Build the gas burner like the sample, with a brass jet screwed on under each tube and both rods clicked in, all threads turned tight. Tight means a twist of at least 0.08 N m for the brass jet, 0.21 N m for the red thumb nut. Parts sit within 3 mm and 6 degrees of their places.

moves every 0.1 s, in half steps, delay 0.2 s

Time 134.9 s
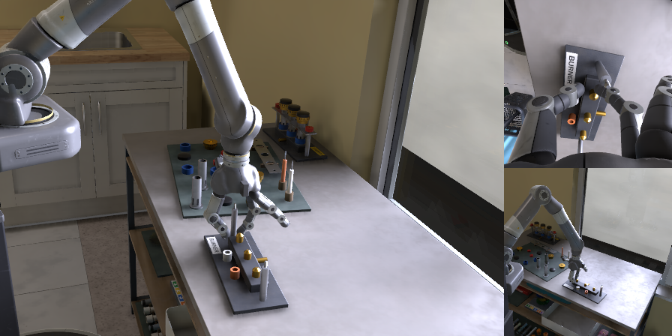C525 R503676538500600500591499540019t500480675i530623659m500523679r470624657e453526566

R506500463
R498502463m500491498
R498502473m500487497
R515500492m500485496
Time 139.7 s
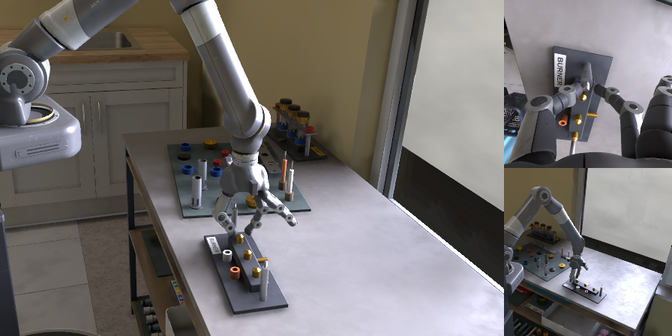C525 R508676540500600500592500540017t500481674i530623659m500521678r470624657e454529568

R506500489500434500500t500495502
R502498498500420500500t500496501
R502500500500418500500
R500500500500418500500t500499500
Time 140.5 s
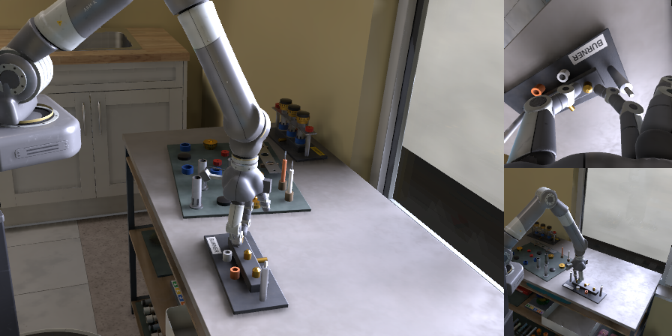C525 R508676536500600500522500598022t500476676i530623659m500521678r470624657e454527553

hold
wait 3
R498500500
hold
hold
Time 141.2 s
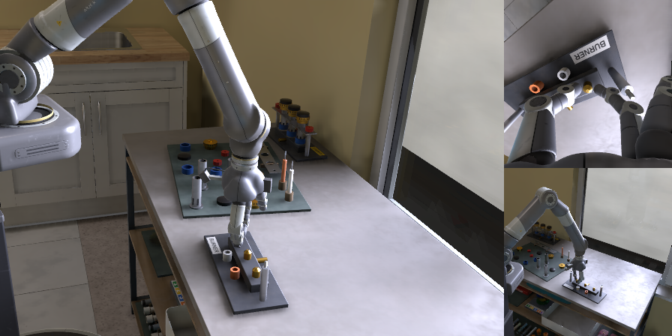C525 R508677536500600500521500598022t500476676i530623659m500521678r470624657e454527553

hold
Rt500505500i500502498m500495500
hold
Rt500505500m500495500
Rt500502500m500499500
Rt500506498i500501499m500490496r500498502
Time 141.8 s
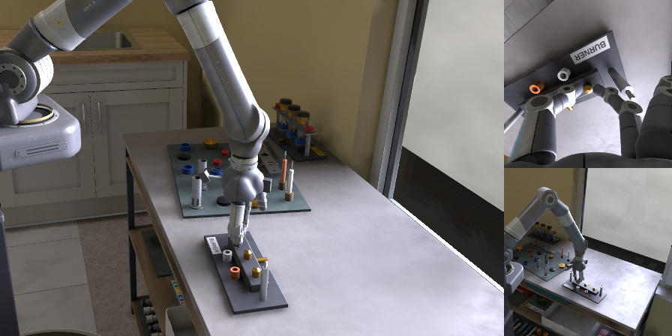C525 R508677536500600500521500598016t500479676i530622659m500518679r470624657e454526553

Rt500513495i500498502m500480491r500494505
Rt500518492i500494505m500472486r500493506
Ri500492506m500473487r500492506
R500498500500524500500i500491506r500492506e501502516
R500498500500566500500t500517493i500494504r500492506
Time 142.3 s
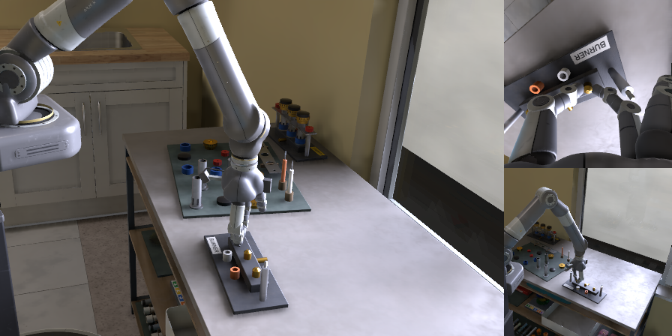C525 R508677536500600500521500598012t500481676i530618663m500516677r470619662e454527553

R500498500500596500500i500498501r500492505
R500498500500604500500r500492505
R500498500500606500500i500503498r500492505
R500498500498606500500r500492505e503514555
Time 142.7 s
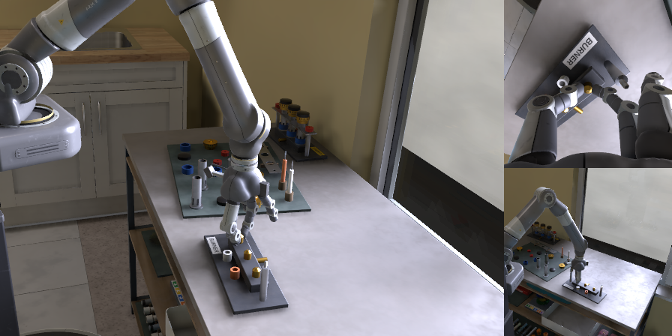C525 R508677536500600500568500574012t500481675i530604673m500516677r470609668e455528561

R497498504500604500500r500492505
R497500506500604500500m500474488r500492504
R496500510502592500500
R500498512502566500500e501516541
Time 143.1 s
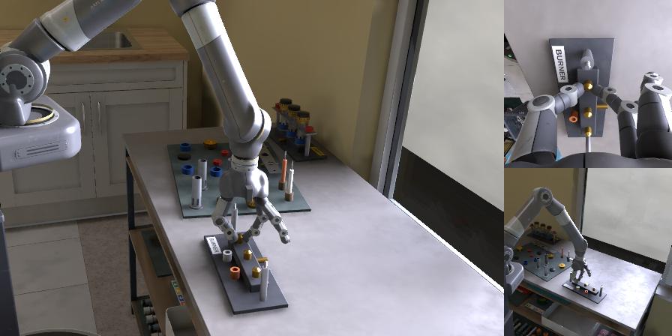C525 R508677535500600500600500503010t500482675i530604673m500515677r470600674e456532571

R502498514502540500500m500477489r500497501e501512531
R503498517500516500500e497504516
hold
hold
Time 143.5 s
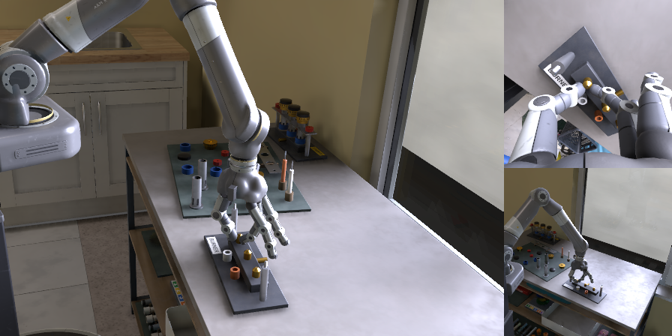C525 R508677534500600499591500459006t500483675i530604673m500512676r470595676e456534577

hold
R500500502500500500500
hold
Rt500516493m500477489
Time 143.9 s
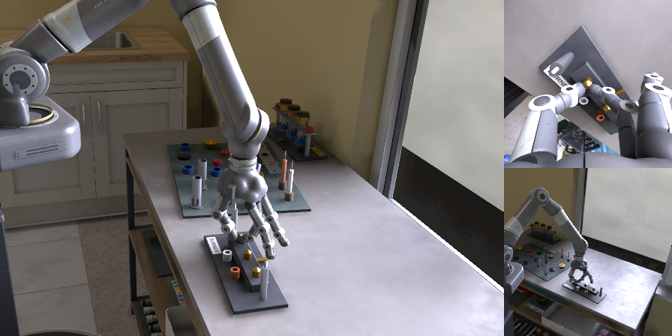C525 R507677534500600499591499459005t500483675i530604673m500511676r470594676e456534577

hold
R500500500500500500500
hold
hold
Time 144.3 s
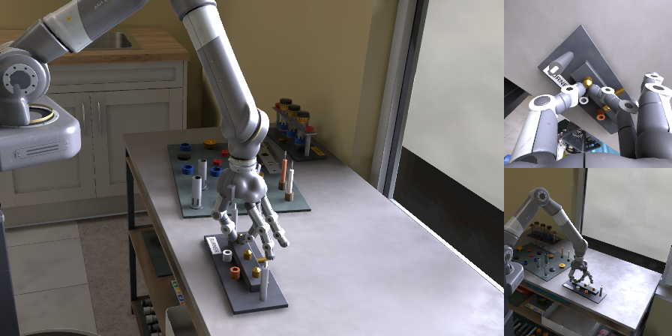C525 R507677534500600498591499458004t500483675i530604673m500510676r470594676e456534577

Rt500515494m500483492
Rt500514494m500483491
R503500509t500513494i500505497m500484491r500501500
R505500517502496500500t500505496m500493495r500507497
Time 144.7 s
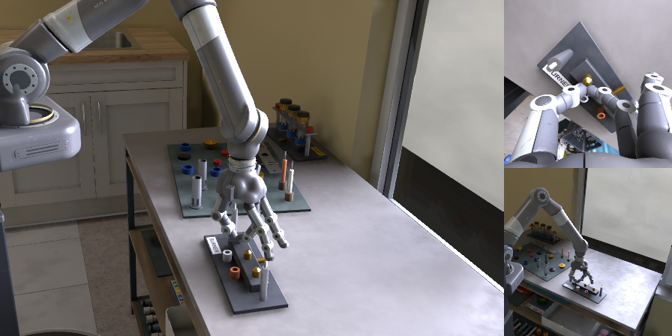C525 R507676533500600498591499458000t500487674i530605673m500505674r470594676e456534577

R508498526504496501500t500489500i500513490m500513501r500519489
R510498528504496499500t500478502i500517486m500528504r500524485
Rt500476503i500516487m500530505r500520486
Rt500479502i500514489m500526504r500513490
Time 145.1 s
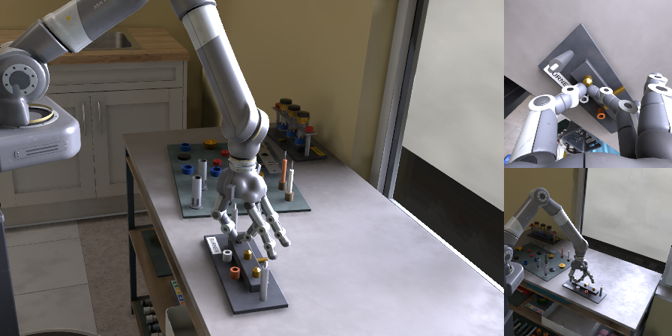C525 R508676535500600500591500458013t500479674i530612667m500515675r470610668e456534577

Rt500491501m500510501r500508494
R499500496t500498500i500505496m500501500
R498498498
R498478500m500497500
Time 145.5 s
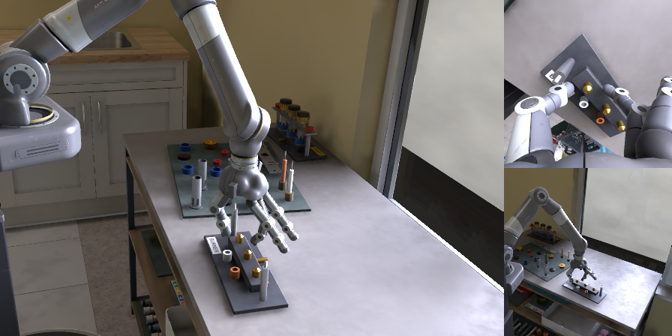C525 R508676536500600500591500460052t500462676i530625657m500537679r470625657e456534577

R498454500
R492428511498500498500t500502500i500502498m500498500
R486416526
R471426552
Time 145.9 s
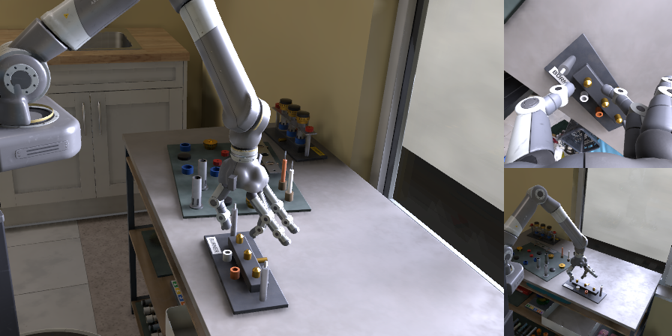C525 R508667537502600500591498459048t500463676i530623659m500535679r470625657e450527578

R458446572500500500500
R450468585498500498500
R446484593e431472547
R446494596
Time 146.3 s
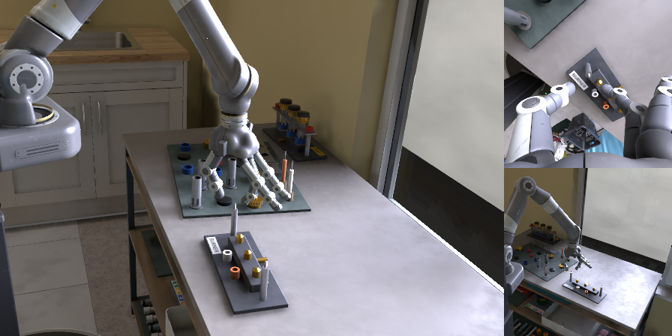C525 R499654551504600499591496459046t500464676i530623659m500534679r470625657e434516585

R446496594498500500500
R447494591
R446494593500500500500
R449504589
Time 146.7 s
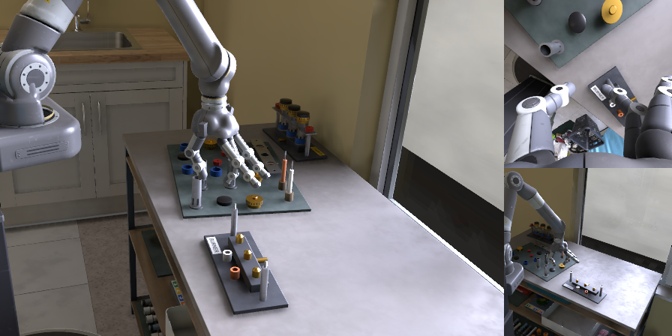C525 R487653572505600498591495459046t500464676i530623659m500534679r470625657e420512594

R454514582
R469528552
R487538520
R500530502
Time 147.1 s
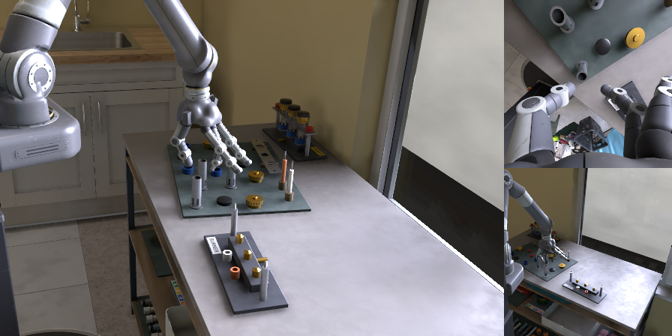C525 R478656588505600497591494459046t500464676i530623659m500534679r470625657e412511600

hold
hold
hold
hold
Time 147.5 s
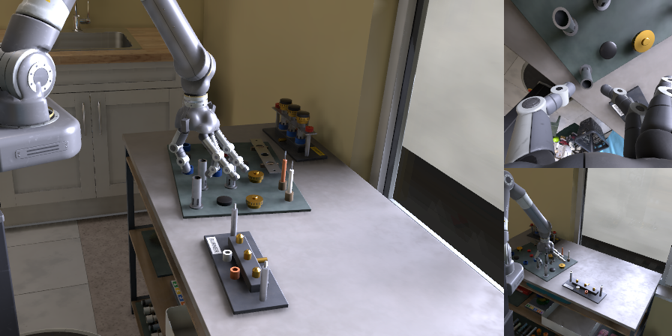C525 R478659589504600498591495459046t500464676i530623659m500534679r470625657e414513601

hold
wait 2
R502500500
hold
hold
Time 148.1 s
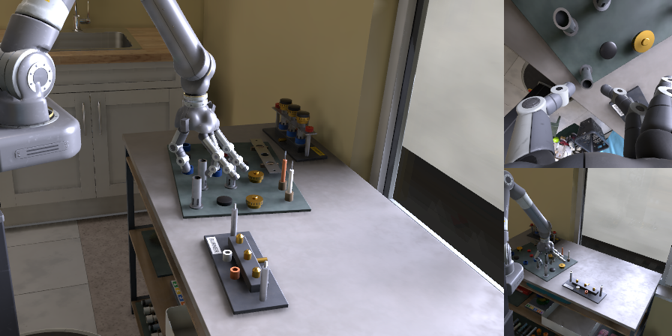C525 R478659589504600498591495459046t500464676i530623659m500534679r470625657e414513601

R500516498t500504500i500502498m500496500
R500532498t500505500m500494500
R500536498t500505500
R500530500t500505500m500494500
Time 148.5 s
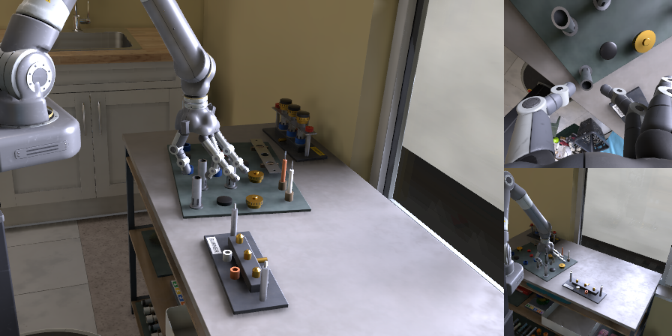C525 R478663589504600498591495459041t500467676i530623659m500531679r470625657e417515602

R498522500t500505500m500494500
R498516500500500498500t500505500m500494500
R500508500t500505500m500494500
Rt500505500m500494500
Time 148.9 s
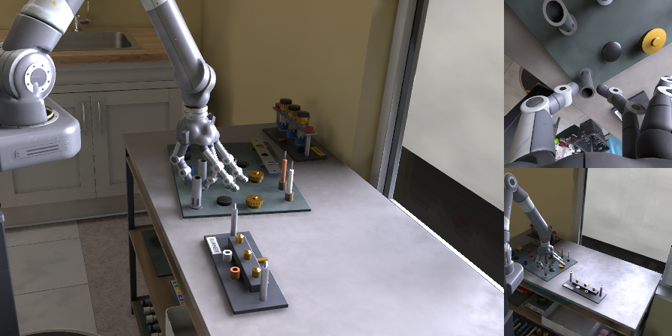C525 R478668589505600498591495459029t500472676i530622659m500524679r470625657e421517603

Rt500501500m500494500
Rt500501500m500498500
Rt500506498i500501499m500491496r500499501
Rt500511496i500497502m500485493r500495504
R500496500i500497503m500486494
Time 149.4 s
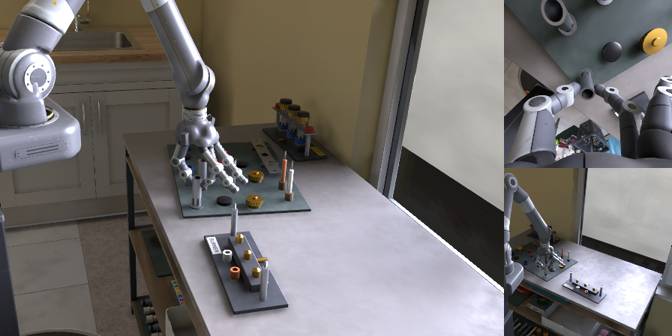C525 R478669589505600498591494459023t500474676i530622659m500520679r470625657e421517603

R500478500t500503499i500501499m500496499r500499500
R500456500t500498500i500505496m500502501r500504497e466480498
R498438500t500496501m500503501r500505496
R498436500t500495500m500504500
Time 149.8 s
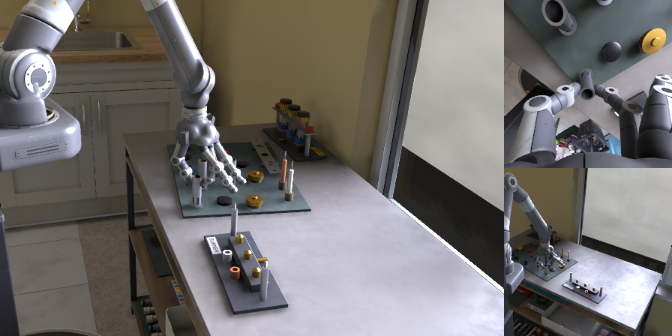C525 R478665589505600498591494459021t500475676i530617664m500519678r470620660e417515602

R500476498t500495500m500506500
R502518498t500489500i500502498m500513500
R502524502t500493500i500502498
R500510500i500502498m500507499
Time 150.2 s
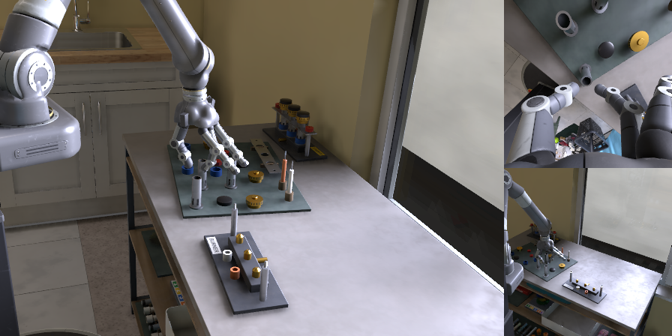C525 R478657588505600498591494459031t500470676i530622660m500524679r470625657e413512601

Ri500504497
hold
R502502500t500505500m500495500
R500516500
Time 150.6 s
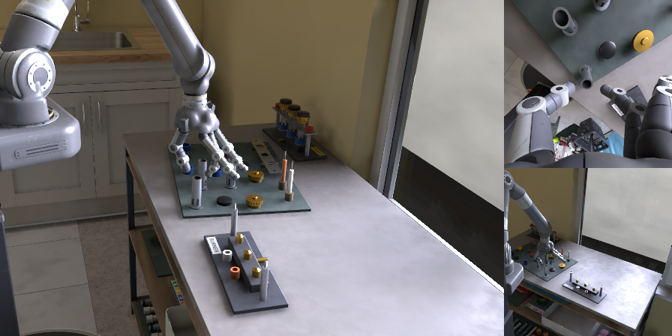C525 R478659588505600498591494459046t500464676i530623659m500533678r470625657e414513601

R498532498t500506500
R500536498t500506500m500495500
R500530500t500506500m500495500
R500520500t500506500m500495500
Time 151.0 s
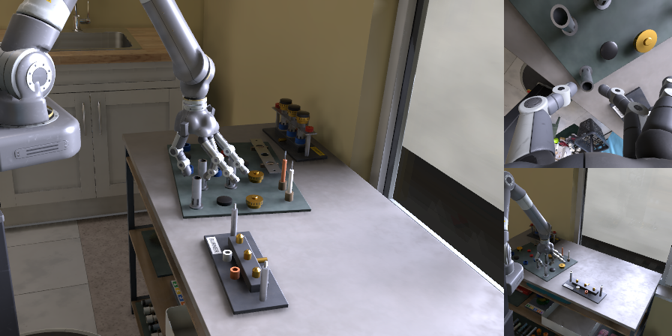C525 R478664588505600498591495459036t500469676i530625657m500529678r470625657e418516602

R498514498t500506500m500495500
R500508498t500505500m500495500
R500502500t500501500m500495500
Rt500501500m500499500
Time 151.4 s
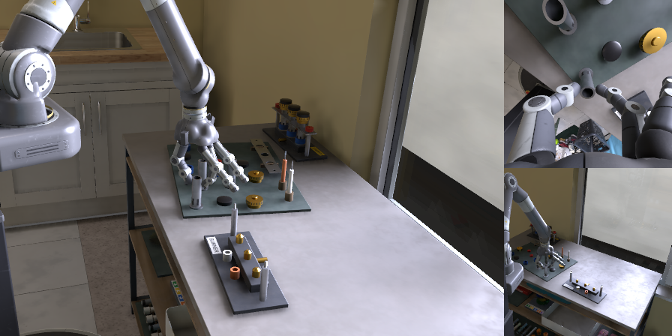C525 R478668588505600498591495459024t500475676i530625657m500523678r470625657e421517603

Rt500506498i500497502m500492497r500498501
Rt500512496i500493506m500485494r500495505
Rt500515494i500493506m500480492r500493506
R500496500i500492506r500492506
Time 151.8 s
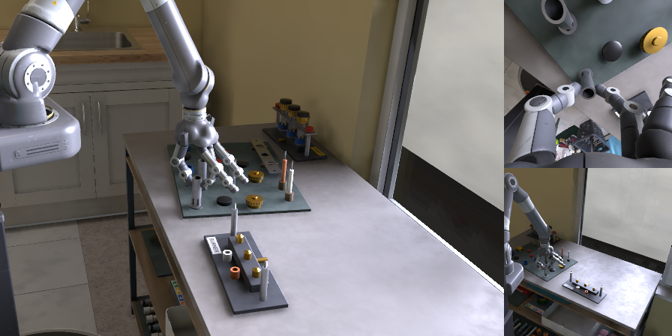C525 R478669588505600498591494459021t500476676i530623658m500521678r470623658e421517603

R500476500t500514495i500492506m500480492r500492506
R500450500i500492506r500492506
R500424498i500492505r500492505
R503406494i500492505r500492505
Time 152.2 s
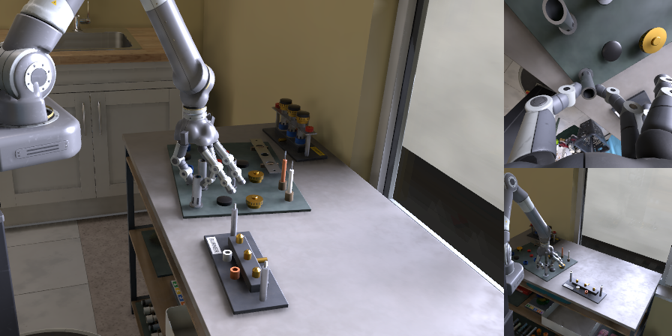C525 R478665588505600498591494459019t500478675i530614665m500521678r470614665e417514602

R510406477i500492505r500492505
R522416455i500492505r500492505
R534442431i500492504r500492505e501486468
R543470414e528500478
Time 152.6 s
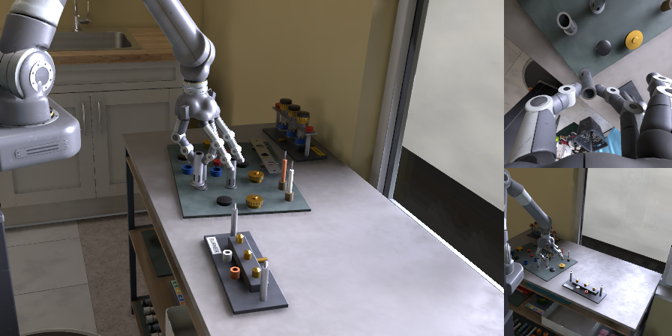C525 R479646585506600498591494459019t500478675i530605671m500521678r470605671e406505592

R546488406i500495502r500497501
R546496404i500496502
R546500402
R546500404r500497501
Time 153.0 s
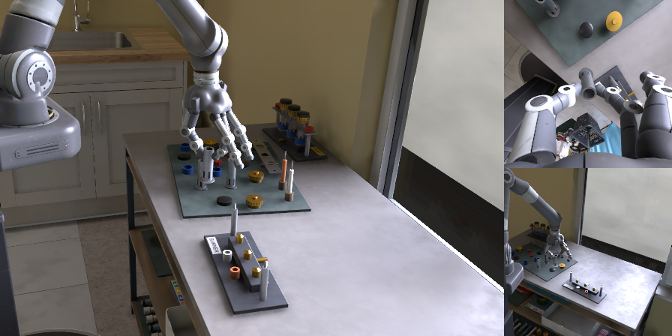C525 R488640566505600498591495459019t500478675i530597675m500521678r470598675e415506587

R544500406
R544500404
R544500404
R546500404e559528471
